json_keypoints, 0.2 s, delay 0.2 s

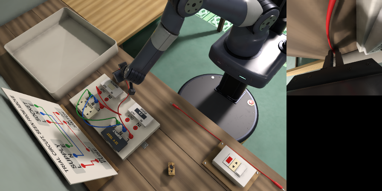R 485 -362 16, -16 -69 -70, 97 -23 1, 9. Camera 827 196 853, -33 -39 -86, -70 71 -6
{"arm": {"points": [504.6, -278.4, 99.9, 471.1, -358.2, 15.5, 499.7, -365.0, 15.7]}}

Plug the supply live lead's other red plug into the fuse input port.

{"arm": {"points": [506.8, -269.1, 151.4, 481.0, -338.8, 56.6, 500.5, -344.8, 57.9]}}
